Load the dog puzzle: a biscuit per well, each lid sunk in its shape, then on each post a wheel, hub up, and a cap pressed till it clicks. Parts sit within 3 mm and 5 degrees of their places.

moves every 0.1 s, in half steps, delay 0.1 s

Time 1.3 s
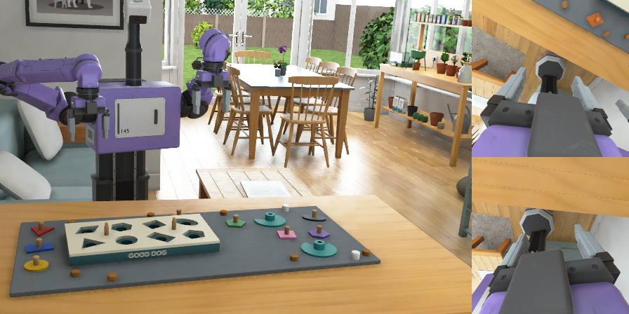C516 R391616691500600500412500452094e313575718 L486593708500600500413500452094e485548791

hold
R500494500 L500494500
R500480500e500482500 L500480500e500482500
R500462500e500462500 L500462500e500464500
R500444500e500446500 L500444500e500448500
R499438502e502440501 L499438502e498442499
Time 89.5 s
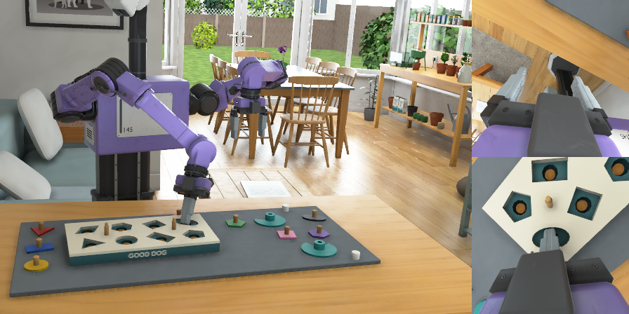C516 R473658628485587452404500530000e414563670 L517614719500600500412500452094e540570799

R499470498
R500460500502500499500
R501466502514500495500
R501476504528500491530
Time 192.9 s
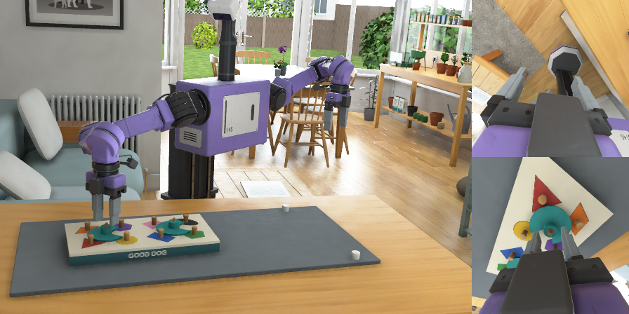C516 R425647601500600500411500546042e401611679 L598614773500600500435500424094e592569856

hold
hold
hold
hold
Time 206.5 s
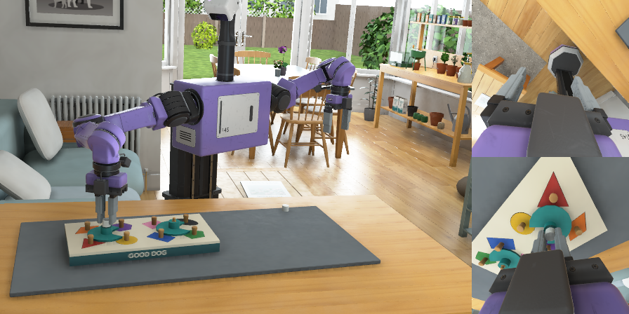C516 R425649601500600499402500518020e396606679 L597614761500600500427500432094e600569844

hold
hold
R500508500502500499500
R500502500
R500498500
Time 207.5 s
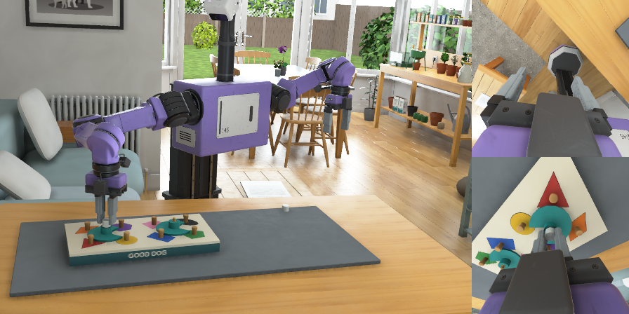C516 R425649601500600500402500518020e396606679 L597614760500600500427500432094e600569844

R500494500498500501513
hold
hold
hold
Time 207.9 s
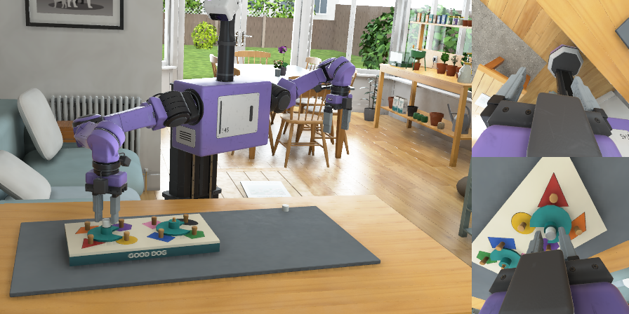C516 R425648601500600499402500518033e396606679 L597614760500600500427500432094e600569844

R503490503
R509466507
R522448517500498500500
R537442526500496500500
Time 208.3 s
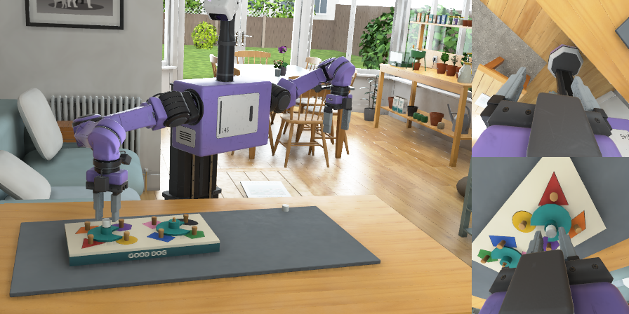C516 R426644602500600499402500518033e395605679 L597614760500600500427500432094e600569844

R553452538500492500500
R570464549502488499500
R587476561502484499500
R604484571502482499500
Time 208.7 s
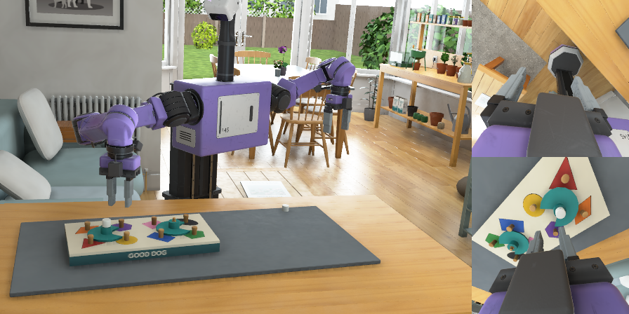C516 R435637608500600499401500513033e395604679 L597614760500600500427500432094e600569844

R617492581502482499500
R625496586500482500500
R627502590502482499500
R629506589502482499500
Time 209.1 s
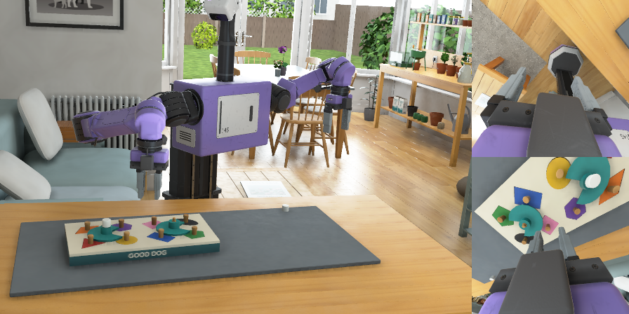C516 R453636620500600499400500504033e395603678 L597614760500600500427500432094e600569844

R627512590502482499500
R627516590502482499500
R627518590502482499500
R629520589502482499500
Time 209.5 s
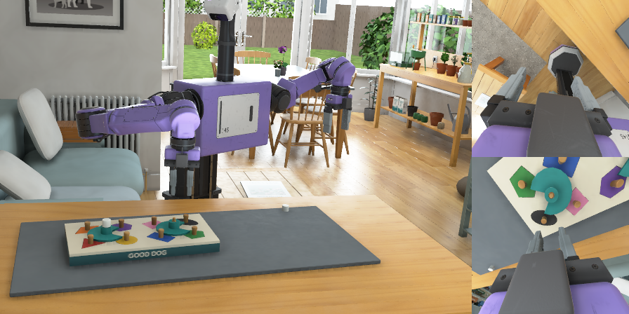C516 R475638636499600499400499493033e401597671 L597614760500600500427500432094e600569844

R629520589501482497500
R626522588501482497500
R626522588501482497500
R626524588501482497500
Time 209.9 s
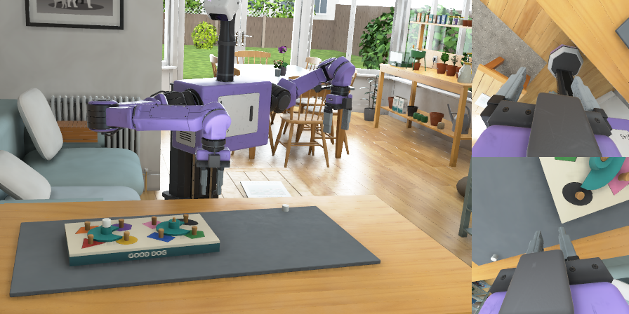C516 R495641649499600500401499483033e413588662 L597614760500600500427500432094e600569844

R627526590501482497500
R627526590501482497500
R627526590501482497500
R627526590501482497500
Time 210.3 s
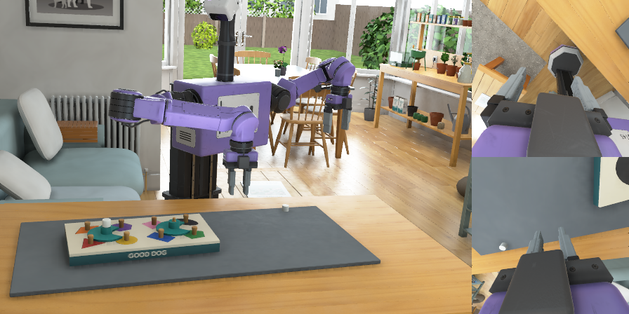C516 R513645661499600500403499475033e427581655 L597614760500600500427500432094e600569844

R628526587501484497500e654472485
R628526587501484497500e654484496
R620526584501482497500e646494506
R605526575501482497500e627504512
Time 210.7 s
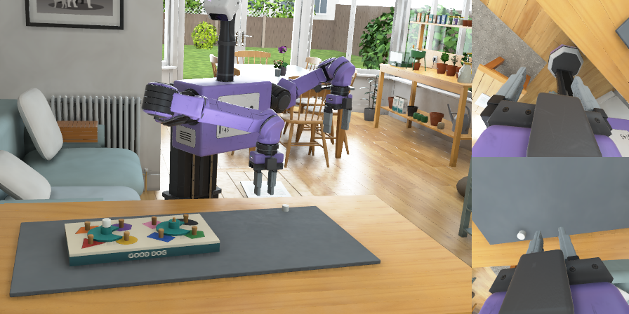C516 R533649675499600500406499466033e452575652 L597614760500600500427500432094e600569844

R586526559501482497500e601510514
R564524545501482497500e577514513
R547522530501484497500e554514510
R530522520501486497500e535516507
